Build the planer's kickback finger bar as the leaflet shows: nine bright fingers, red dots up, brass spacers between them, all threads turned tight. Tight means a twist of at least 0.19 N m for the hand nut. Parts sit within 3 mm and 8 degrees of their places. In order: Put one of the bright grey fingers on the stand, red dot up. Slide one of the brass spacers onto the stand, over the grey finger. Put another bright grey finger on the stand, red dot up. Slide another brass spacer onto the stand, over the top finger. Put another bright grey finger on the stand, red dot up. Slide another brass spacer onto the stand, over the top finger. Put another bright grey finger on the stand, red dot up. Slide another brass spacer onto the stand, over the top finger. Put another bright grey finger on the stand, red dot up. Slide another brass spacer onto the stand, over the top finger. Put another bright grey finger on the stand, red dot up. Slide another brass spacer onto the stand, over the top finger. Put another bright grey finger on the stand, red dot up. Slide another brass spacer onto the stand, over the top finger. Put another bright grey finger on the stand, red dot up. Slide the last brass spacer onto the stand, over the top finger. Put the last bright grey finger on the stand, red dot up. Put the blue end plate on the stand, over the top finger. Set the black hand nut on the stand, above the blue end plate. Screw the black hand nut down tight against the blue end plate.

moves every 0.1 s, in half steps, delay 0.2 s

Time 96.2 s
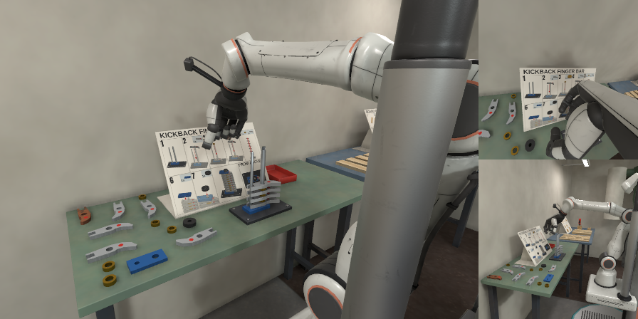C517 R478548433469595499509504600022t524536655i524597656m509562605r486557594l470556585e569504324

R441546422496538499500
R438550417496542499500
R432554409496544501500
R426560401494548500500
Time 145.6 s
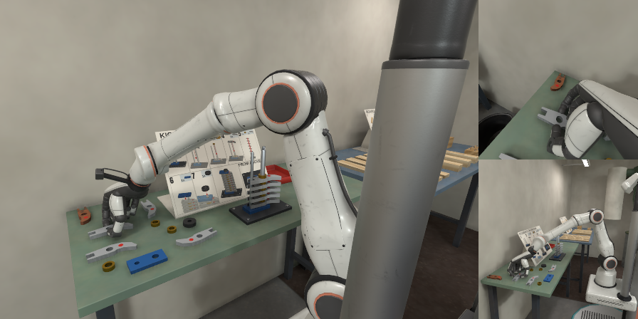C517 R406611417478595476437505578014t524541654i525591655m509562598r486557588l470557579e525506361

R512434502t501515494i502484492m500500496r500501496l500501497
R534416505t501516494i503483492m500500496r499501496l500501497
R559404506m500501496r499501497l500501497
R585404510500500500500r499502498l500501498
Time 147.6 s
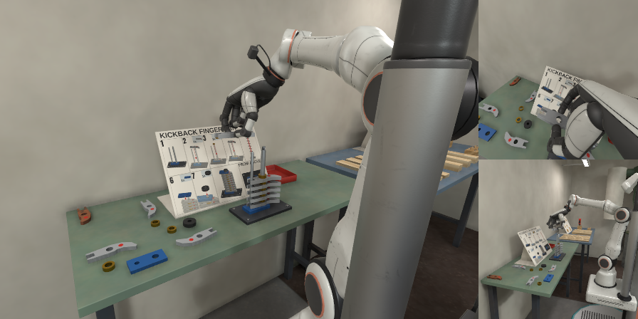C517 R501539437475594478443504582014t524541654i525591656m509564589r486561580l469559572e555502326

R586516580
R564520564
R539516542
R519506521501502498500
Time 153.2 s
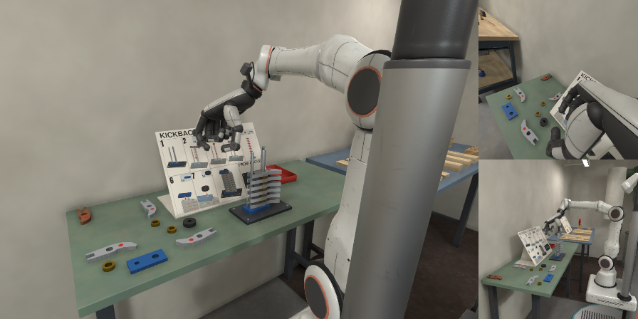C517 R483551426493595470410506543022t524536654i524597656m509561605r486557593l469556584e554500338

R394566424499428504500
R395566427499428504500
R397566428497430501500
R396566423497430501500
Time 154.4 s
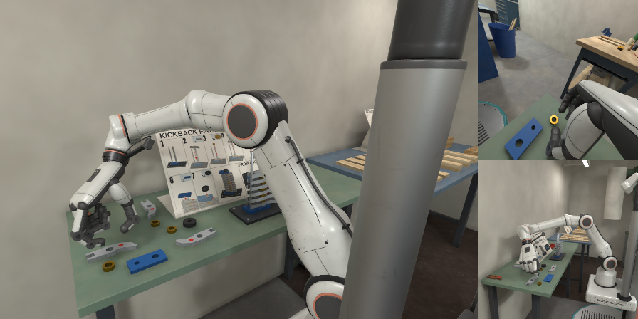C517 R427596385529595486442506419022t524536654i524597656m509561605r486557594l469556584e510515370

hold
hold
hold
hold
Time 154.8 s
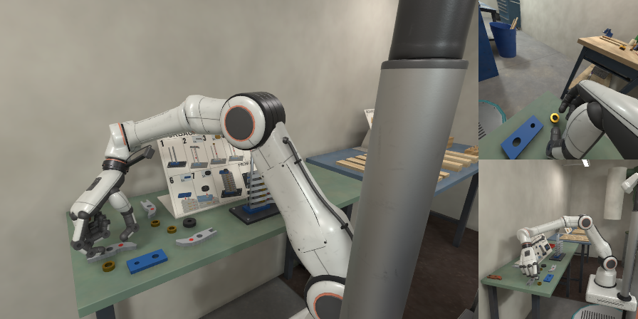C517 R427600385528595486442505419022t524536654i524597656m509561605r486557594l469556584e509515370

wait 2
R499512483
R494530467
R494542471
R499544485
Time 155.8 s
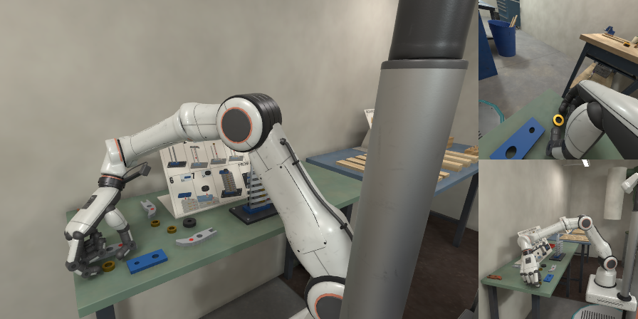C517 R425610379529595486442505419022t524536654i524597656m509561605r486557594l469556584e507516369

Ri499502502
hold
Rt500503500i499500502
Rt501505500i500497502
hold
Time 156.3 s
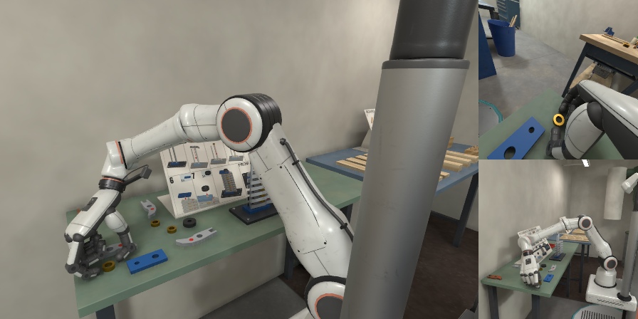C517 R425611379528595485442504419021t524536654i524596655m509561605r486557594l469556584e508516369

Rt500503500i500497501
Ri500497501
Rt500502500i500497501
Rt500502501i500497502
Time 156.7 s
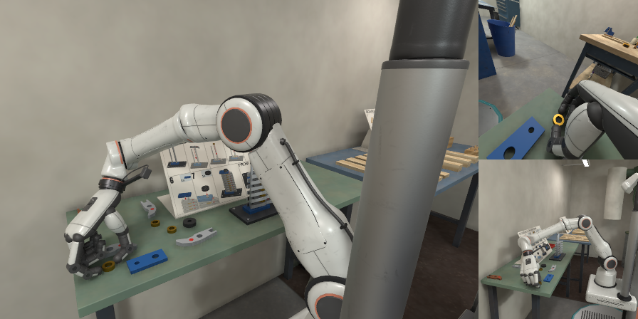C517 R425611379527595485442504419014t524541654i525592655m509561605r486557594l469556584e508516369

Rt500503500i500497501
Rt500499500i500501501
Rt500504498i500496499m500500498r500501498l501500499
Rt501510496i502491497m500500496r500500496l501501496
Rt501514495i502487495m500500495r500500496
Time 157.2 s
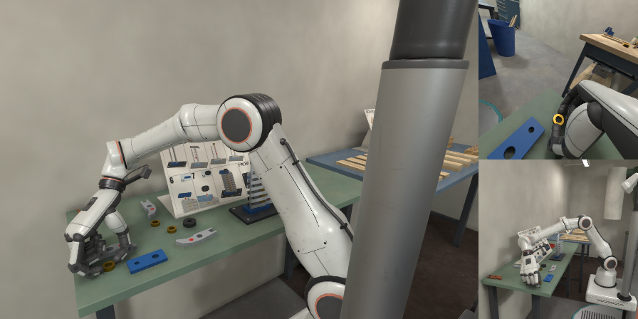C517 R425611379527595485442504419011t525543654i525589655m509561605r486557594l469556584e508516369

R504502501t501513495m500500495r500500496l501501496
R504492501t501514495i502487495m500500495r500500496l501501497
R504478501m500500496r500500496l500501497
R506458502t501512496i502488495m500500496r500501496l500500497
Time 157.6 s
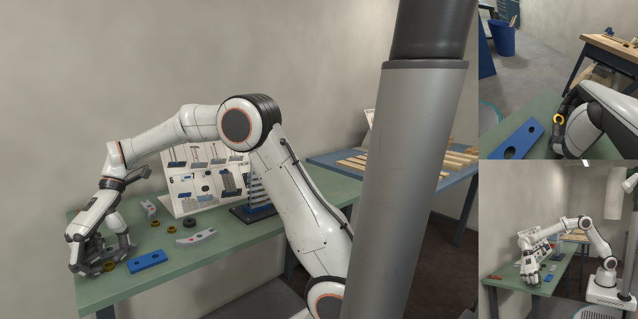C517 R425611379528595485442504419008t524545654i525588655m509561598r486557589l470557579e508516370

R510442503501504498500t501508497i501492497m500500496r500501496l500501497
R524424516501516498500t501505498i501494498m500500496r499501496l500501497
R542410532500528500500m500501496r499501496l500501497
R567414553500544500500r499501497l500501497
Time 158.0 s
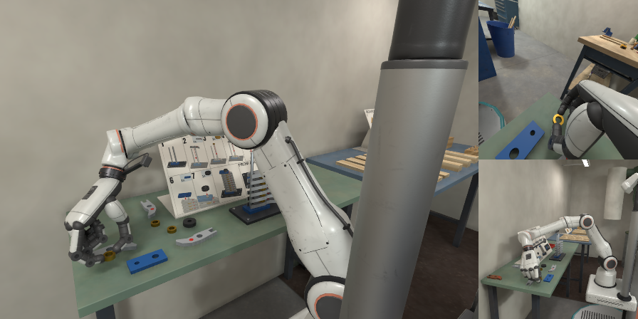C517 R427601380528595485440505420008t524545654i525588656m509562593r486558583l470558575e510515368

R586422565500556500500t501508497i501493497m500502498r500502498
R595430570500560500500t501509496i501491496r500502499
R593432569500560500500t502511496i502490496r500502499
R595432570501562498500t502512495i502489495
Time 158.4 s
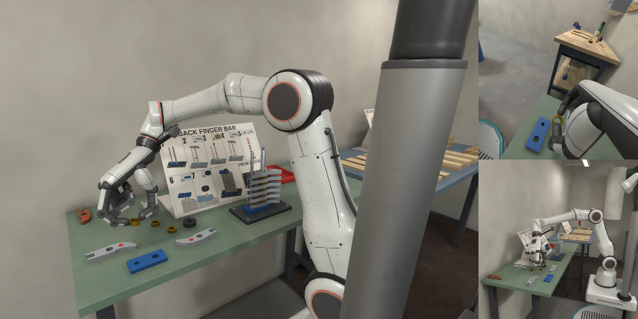C517 R441583392520595477416505447009t524545654i525588656m509563589r486559580l469559572e528505363

R595430570501562498500t502514494i503487494
R594430568501560498500t502515494i503486493
R594432568501558496500t502516493i503485493
R597432571501560496500i502485493
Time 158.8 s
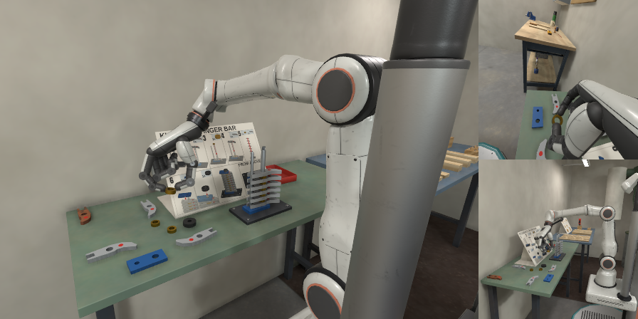C517 R461569406506595469400504491009t525545655i526587656m509564589r486561579l469559572e546500351

R593434569501558496500
R597436571501558496500
R597444571501554496500
R600450574501550496500
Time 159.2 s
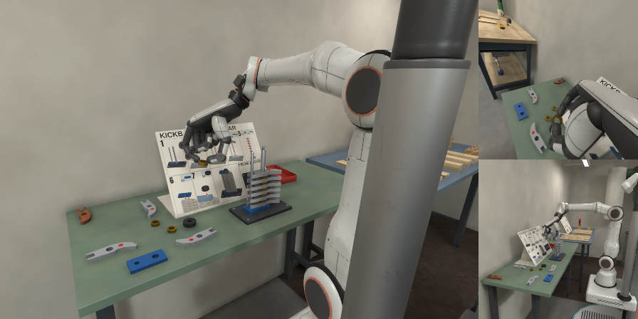C517 R480554422492595469407504537009t524545655i526587656m509564589r486561579l469559572e554500338

R602458576501546496500
R604468577501540496500
R605478579501534496500
R598490575501528498500
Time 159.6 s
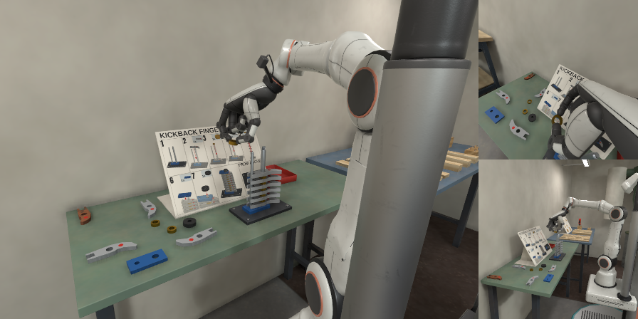C517 R502544438481595474427505569009t524545655i525587656m509564589r486561579l469559572e553500334

R590498568501520498500
R568502551501512496500
R545504535501506496500
R521504519
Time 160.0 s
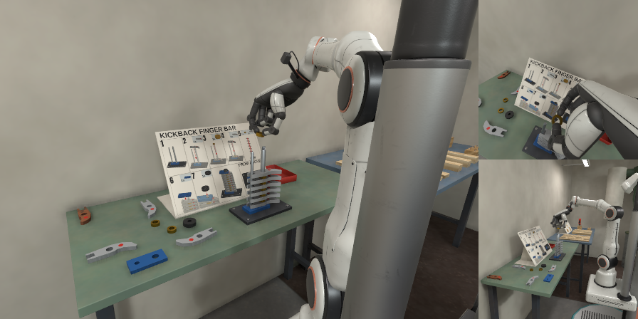C517 R522542453476595478442505581009t524545655i525587656m509564589r486561579l469559572e552500341

Rt502515494i502487494
R500498500501500498500i502486493
Rt502512495i502490495r499501499
Rt501508497i501494497m500500499
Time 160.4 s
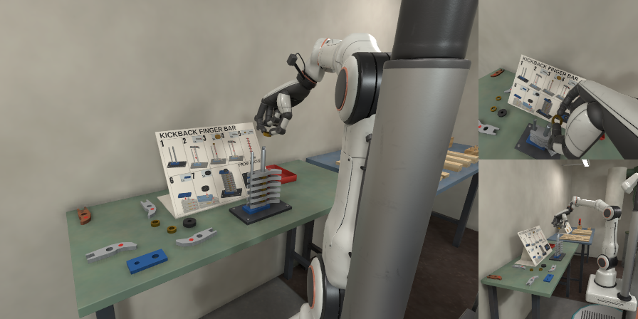C517 R526542457477595478443505582009t524545655i525587656m509564589r486561579l469559572e552500345

R498500499
hold
Rm500500501
hold
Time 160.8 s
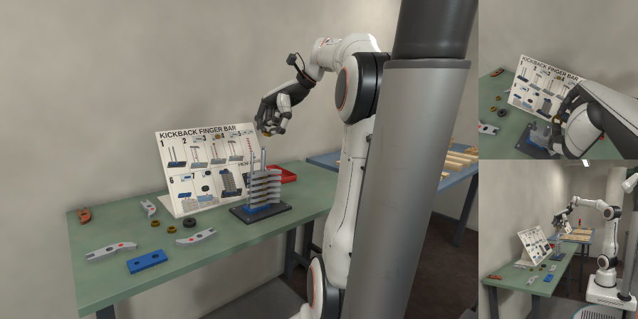C517 R526542457477595478444505582009t524545655i525587656m509564588r485561579l469560572e552500345

R501500498
R493512496492502493500
R484526491485502487500
R483536493487500489500i501493497
R493536496493500496500t502510496i502491496r500501500
R501534498i501492496
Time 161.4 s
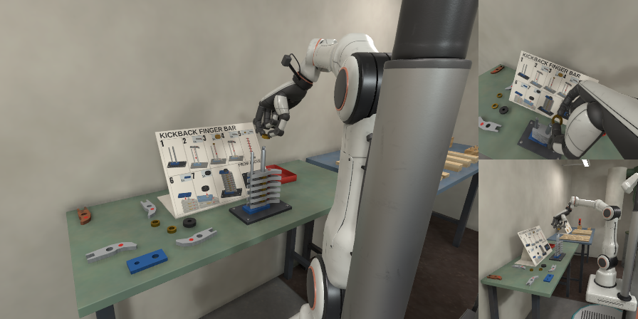C517 R525545456482595473445513582009t524545655i525587656m509564589r485561579l469560572e552500347

R501530498t502508497i501493497
R500526500
R500528500
R500534500
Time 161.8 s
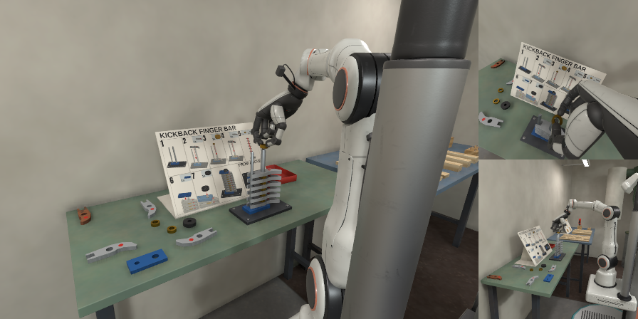C517 R524553455484594470445516582009t525545655i525587656m509564589r486562579l469560572e552500347

R500542500
R501556498i501494497
R501566498i501493497
R500558500t501510495i502492496
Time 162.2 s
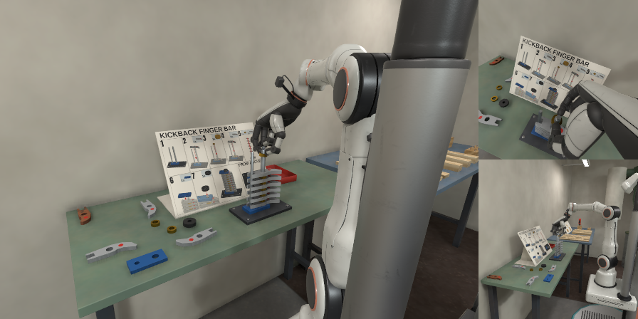C517 R524561455484594470445516582009t525545655i525587656m509564589r486562579l469560572e552500347

R500536500t501512495i502490496
R501516498t501513494i502489495
hold
hold
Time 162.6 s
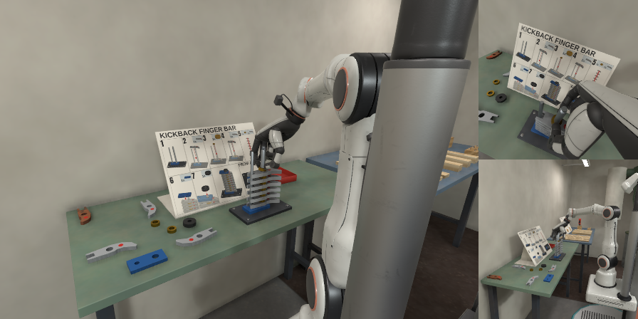C517 R524572455483594470445516582009t525545655i526587656m509564589r486562579l469560572e552500347

R502502501t501508497i501494497
R502500501t500501500i500499500
R502500501t500499500i500501500l500500501
R502500501t500498500i500502500l500500501
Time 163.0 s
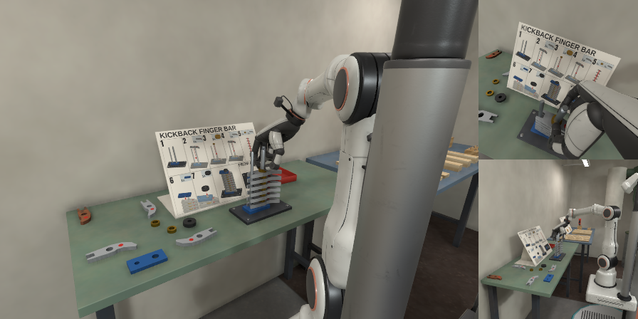C517 R524573455483594470445516582009t526545655i525586656m509564589r486562579l469560572e552500347

R504498501t500497500i500503500l501500500
R504492501t500497500i500503500l500500499
R504472501t499493500i499508500m500499505r500499502l500499502
R504448501t498491501i498509500m500498510r500497508l501497507
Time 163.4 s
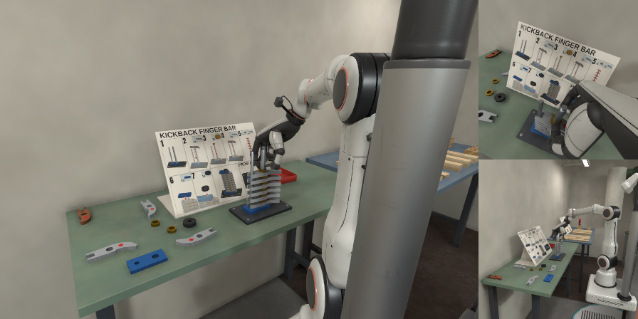C517 R524573455484594470445516582012t526543655i525589656m509564589r486562579l468560572e552500347

R504416501t498493500m500498511r500498505l501498505
R499388497t499497499i499503500m499500508r500498508l501498506
R483380486500498500500m499500506r500498507l500500504
R460390473501496503500r500499506l500501504
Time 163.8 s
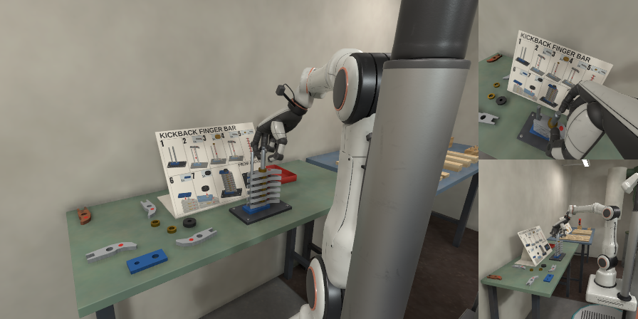C517 R525562456483594471445516582024t524534656i524598656m509562599r486559585l469557578e552500347

R427434452505494506500m500500502r500500503l501500502
R402482433506492508500r500500502l501500502
R389516425506494508500l501499501
R388530425504496508500l501499501
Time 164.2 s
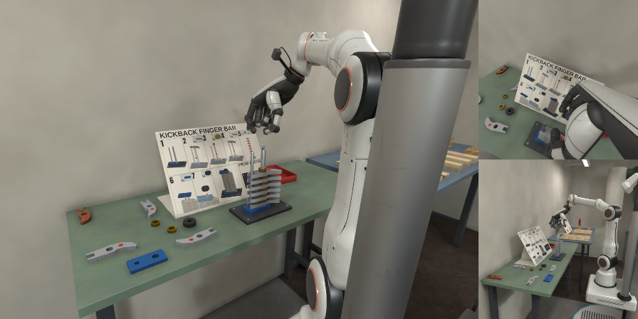C517 R516541451483595473443513581026t524533655i524599656m508562605r486558593l469557582e552500343

R391540428502496507500l501499501
R392548430
R394552431503498505500
R398554432
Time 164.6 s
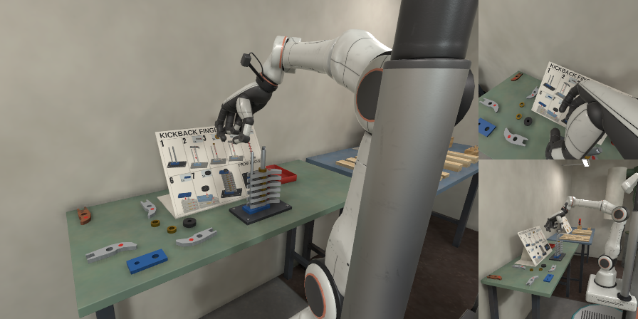C517 R493546435480595475439508579026t524533655i524599656m509562605r486557594l470556584e555501329

R398558430
R400560433501500504500
R398562432
R399562435
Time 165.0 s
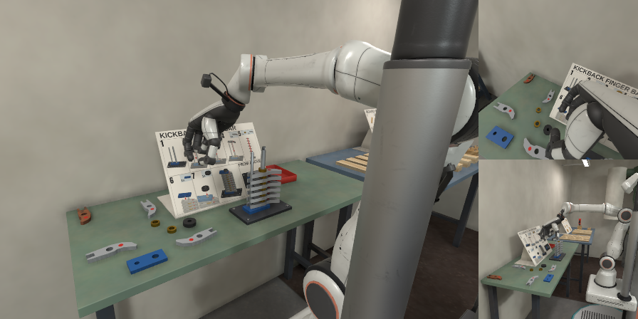C517 R470558420480595476438507578026t524533655i524599656m509562605r486557594l470555584e563502326

R399564435
R400564433
R400564433
R405570436
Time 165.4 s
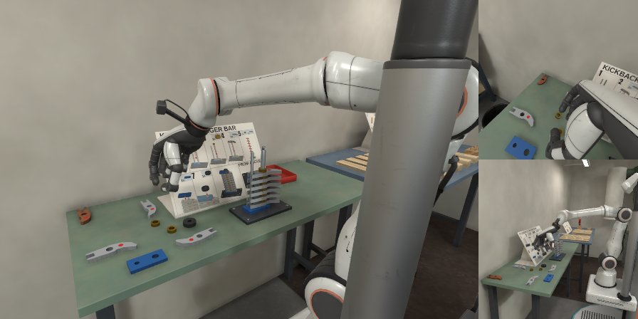C517 R450570408480595476438507578026t524533655i524599656m509562605r486557594l470555584e565501333

R424580449
R445586462
R469576478
R488558490
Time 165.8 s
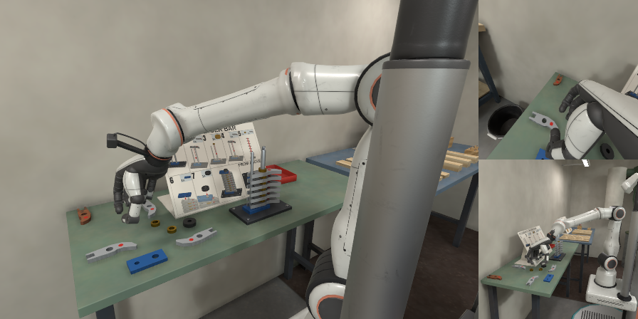C517 R428587393480595477438506578026t524533655i524599656m509562605r486557594l470555584e556500342

R501528498
R504508501499502504500
hold
R502500501
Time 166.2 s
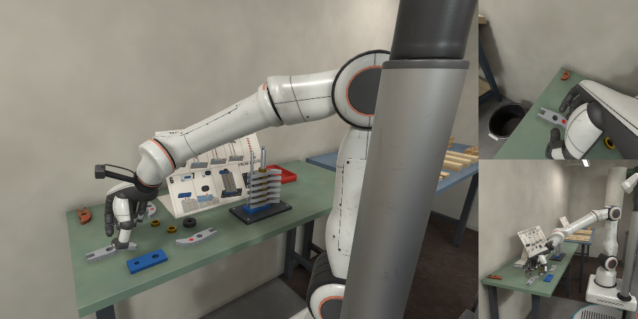C517 R424600390479595476438506578026t524533655i524599656m509562605r486557594l470555584e550500344

R499502502
R484514510
R474528517
R477542514
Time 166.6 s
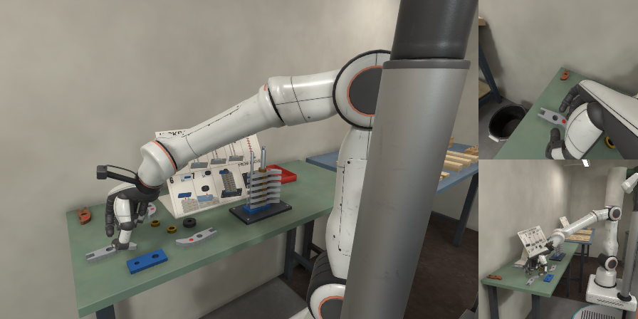C517 R423600390478594476438505579026t524533655i524599656m509562605r486557594l470555584e550500344

R489546509
R497536503
R502524501
R502512501
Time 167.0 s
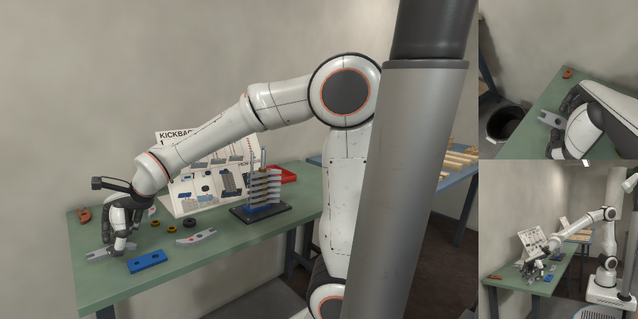C517 R419608393478594476438506578026t524533655i524599656m509562605r486557594l470555584e542501348

Ri500501501
hold
hold
Rt501507500i500497502
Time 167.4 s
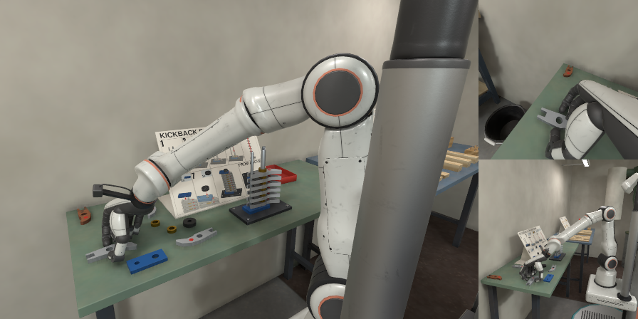C517 R418611393477594476438505579025t524533655i524598655m509562605r486557594l470555584e540501349

hold
Rt500505500i500497502
Rt499498500i500496501
Ri500496501
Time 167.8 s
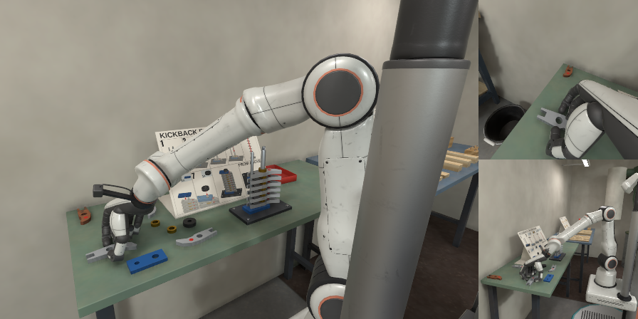C517 R418611393477594476438505579019t525538655i524595655m509562605r486557594l470555584e540501349

Ri500496501
Rt500505498i500498499m500500499r500500499l500500499
Rt501512496i501492496m500500496r500500496l500501497
Rt502518494i502486494m500500495l501501496
